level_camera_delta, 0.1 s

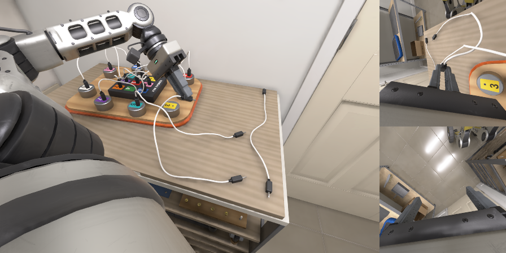R 479 132 -169, 0 100 0, -66 0 75, 110. L -12 260 402, 54 72 -43, -53 69 49, 12. Base. Head 49 44. Camera 424, 0 69 73, 100 0 0

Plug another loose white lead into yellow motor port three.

L484488510476476516488 B500500500 E500500
